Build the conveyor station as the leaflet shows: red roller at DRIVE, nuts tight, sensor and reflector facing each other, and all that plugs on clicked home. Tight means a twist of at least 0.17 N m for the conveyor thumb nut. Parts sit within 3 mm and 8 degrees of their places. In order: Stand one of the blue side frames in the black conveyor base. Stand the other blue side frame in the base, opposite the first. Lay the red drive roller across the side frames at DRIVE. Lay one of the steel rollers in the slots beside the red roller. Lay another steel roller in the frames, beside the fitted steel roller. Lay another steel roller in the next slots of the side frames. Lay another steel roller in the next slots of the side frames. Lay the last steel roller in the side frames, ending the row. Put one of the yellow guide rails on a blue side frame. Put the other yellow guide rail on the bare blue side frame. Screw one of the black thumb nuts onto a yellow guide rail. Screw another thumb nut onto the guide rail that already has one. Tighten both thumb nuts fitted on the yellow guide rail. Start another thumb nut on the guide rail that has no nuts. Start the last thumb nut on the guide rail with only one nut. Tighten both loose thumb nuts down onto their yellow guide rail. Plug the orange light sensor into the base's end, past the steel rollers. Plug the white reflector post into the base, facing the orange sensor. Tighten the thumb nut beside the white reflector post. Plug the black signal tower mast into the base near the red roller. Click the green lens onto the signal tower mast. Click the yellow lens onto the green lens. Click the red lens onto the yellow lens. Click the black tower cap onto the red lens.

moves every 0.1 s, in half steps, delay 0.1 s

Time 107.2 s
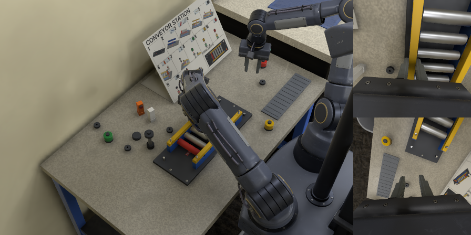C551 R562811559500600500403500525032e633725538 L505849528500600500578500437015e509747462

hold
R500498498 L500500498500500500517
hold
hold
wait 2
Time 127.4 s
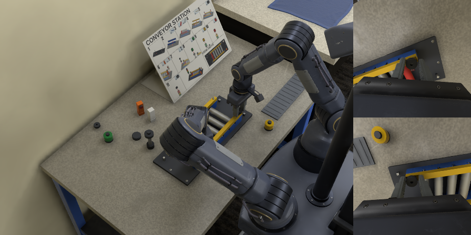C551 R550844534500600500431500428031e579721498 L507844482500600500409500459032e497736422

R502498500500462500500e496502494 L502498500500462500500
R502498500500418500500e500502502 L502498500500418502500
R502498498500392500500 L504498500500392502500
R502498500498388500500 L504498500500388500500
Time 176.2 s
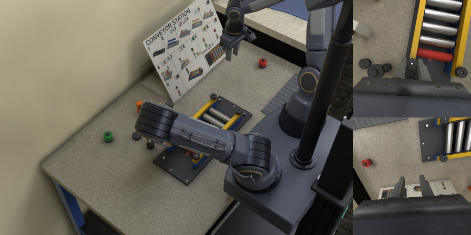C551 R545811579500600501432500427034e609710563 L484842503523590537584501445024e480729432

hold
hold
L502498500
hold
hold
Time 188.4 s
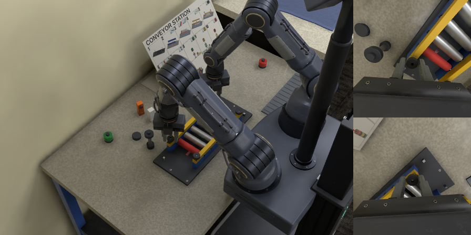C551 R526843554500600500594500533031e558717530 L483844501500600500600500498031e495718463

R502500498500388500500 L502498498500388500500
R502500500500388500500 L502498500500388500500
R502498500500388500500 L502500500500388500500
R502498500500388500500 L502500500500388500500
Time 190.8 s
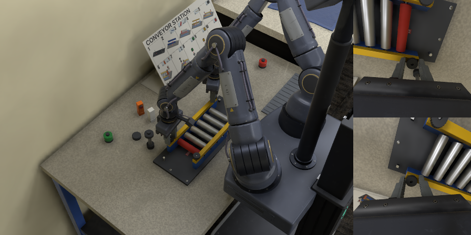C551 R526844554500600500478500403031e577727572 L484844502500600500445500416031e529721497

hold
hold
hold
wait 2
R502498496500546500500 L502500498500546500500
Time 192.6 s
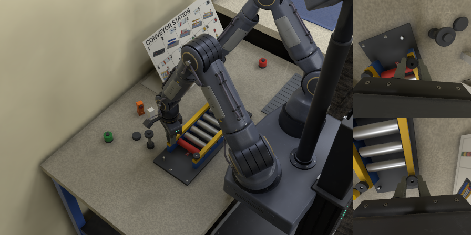C551 R526844554500600500434499575024e567718552 L484844502499600500464500593026e510715478

R502500496498614500500 L502500498500614500500
R502500496500612500500 L502500498500614500500
R502500496500612500500 L502500498500612500500
R502500496498614500500 L502500498500612500500
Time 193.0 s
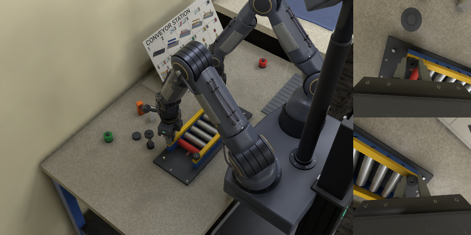C551 R526844554500600501512499599024e563716543 L484844502500600500547500588026e504715471

R502500496498612500500 L502500498500612500500
R502500496498614500500 L502500498500614500500
R502500496498614500500 L502500498500614500500
R502500496498614500500 L502500498500612500500
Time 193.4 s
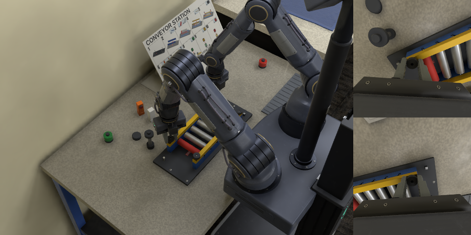C551 R526844554500600501582500558024e560716534 L484844502500600500597500525026e497717465

R502500496498614500500 L502500498500612500500
R502500496498612500500e476512452 L502500498500612500500
R502500496498614500500 L502500498500614500500
R502500496500614500500 L502500498500614500500
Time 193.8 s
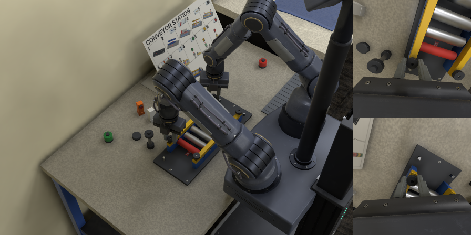C551 R526844554500600500598500479024e555718524 L484844502500600500584500446026e491720458

R502500496500612500500 L502500498500612500500
R502500496500614500500 L502500498500612500500
R502500496500614500500 L502500498500614500500
R502500496500612500500 L502500498500612500500
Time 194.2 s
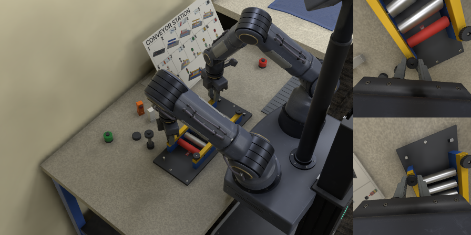C551 R526844554500600500549500413024e551722514 L484844502500600500516500401026e486724453

R502500496500614500500 L502500498500614500500
R502500496500616500500 L502500498500616500500
R502500496500606500500 L502500498500606500500
R502500496500566500500 L502500498500566500500
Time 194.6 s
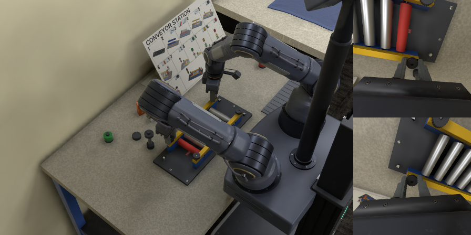C551 R526844554500600500468500405024e547727505 L484844502500600500437500422026e481728448

R502500496500524500500 L502500498500526500500
R502500496500504500500
hold
R502500496500498500510 L502500498500498500510
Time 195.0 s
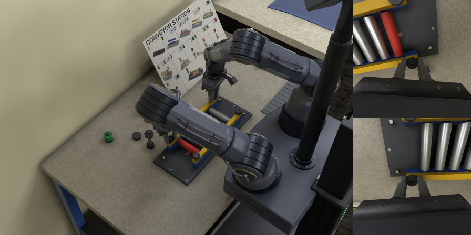C551 R526844554500600500442500419024e546729502 L484844502500600500417500445026e480729447

R502500496500498500507 L502500498500498500506
hold
hold
L502498498
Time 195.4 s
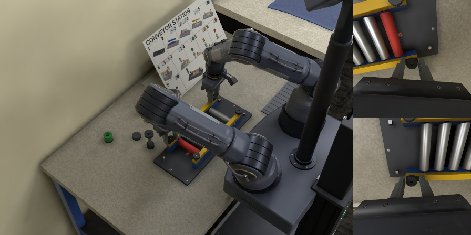C551 R526844554500600500442500419033e546729502 L483844501500600500417500444032e480729447

hold
R502500500500492500500 L502498500500492500500
R502500500500454500500 L502500502500452500500
R502498500500412500500e510480529 L502498502500410502500
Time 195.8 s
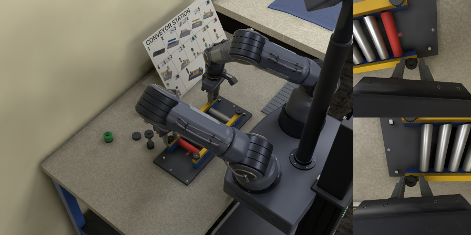C551 R526844554500600500447500415031e546729502 L483844501501600500420500439032e480729446

R502498500500390502500 L502498502500390502500
R502498500500388502500 L504498500500388500500
R502498500500384500500 L502498500500386500500
R502498500500386500500 L502498500500388500500
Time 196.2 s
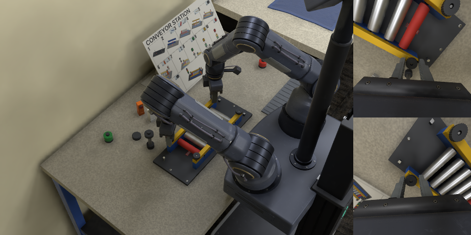C551 R526844554500600500522500402031e549724510 L484844501500600500487500401032e484725451

R502498500500386500500 L502498500500384500500
R504498500500388500500 L504498500500386500500
R502498500500386500500 L502498500500388500500
R502500500500388500500 L502498500500388500500
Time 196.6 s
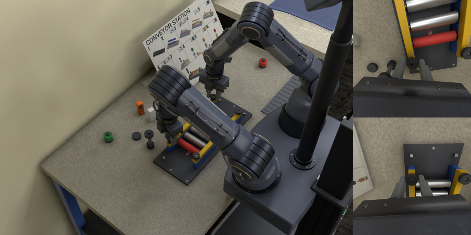C551 R526844554500600500587500451031e553719520 L484844501500600500565500424032e489721456

R502500500500386502500 L502498500500384500500
R502498500500388502500 L502498500500388500500
R502498500500388500500e515494539 L502498498498388500500
R502498500500388500500 L502500500498388500500
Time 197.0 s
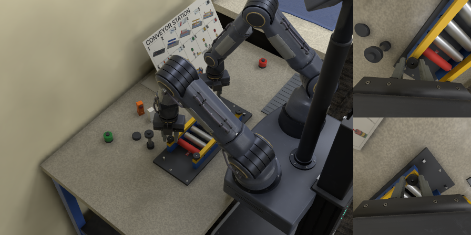C551 R526844554499600500595501532031e558717530 L483844502500600500600500497032e494718462

R502498500500386500500 L502500500500384500500
R504498500500388500500 L502498500500388500500
R502500498500386500500 L504498498500386500500
R502500500500388500500 L502500500500388500500
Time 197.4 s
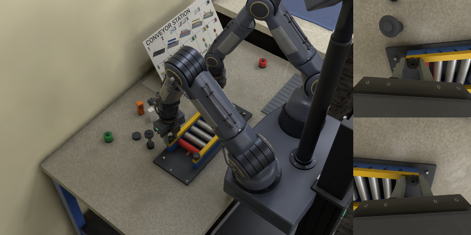C551 R526844554500600500540500592031e561716539 L483844501500600500570500572032e500716468

R502500500502386500500 L502500500500386500500
R502498500502388500500 L502498500500388500500
R502498498500388500500 L502498498500388500500
R502498500500386500500 L502498498500386500500
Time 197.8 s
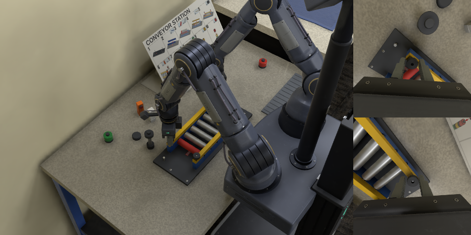C551 R526844554500600500459500591031e565717547 L484844501500600500493500600032e506715475

R502500500500386500500 L502498500500386500500e527502530
R502498498500386500500 L502500500500386500500
R502498498500386500500 L502500498500386500500
R500498500500384500500 L502498498498386500500
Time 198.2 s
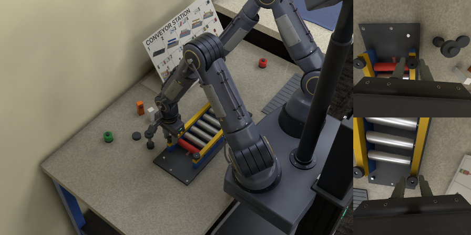C551 R526844554500600500405500531031e569719556 L483844501500600500421500562032e512715481

R502500500500388500500 L502498500498388500500
R502500498500388502500e515516531 L500500500500388502500
R502500498500386502500 L502500498500384502500
R502498498500388500500 L502498498500388500500
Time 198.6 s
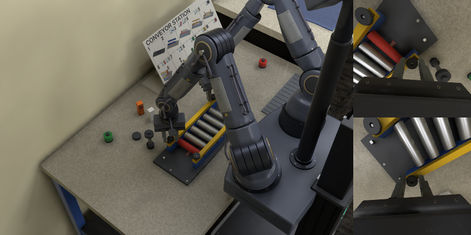C551 R526844554500600500413500450031e573723564 L483844502500600500401500483032e520717489

R502498498500386500500 L502498500500386500500
R500500500500392500500 L500500500500394500500
R500500498500430500500 L502500498500432500500
R500498498500476500500 L500498498500476500500
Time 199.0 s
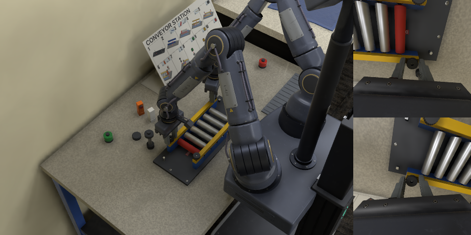C551 R526844554500600500473500404031e576727571 L484844502500600500442500419032e528721496

hold
R502498500500500500485 L500498498500502500484
L502500498
hold
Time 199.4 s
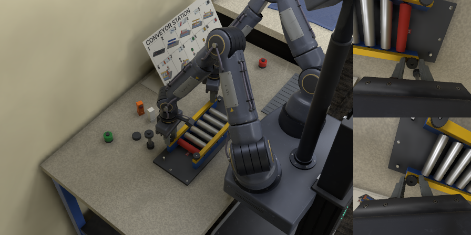C551 R526844554500600500478500402031e577728572 L483844502500600500445500416032e529722497

hold
hold
hold
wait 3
R502500496500548500500 L502500498500546500500
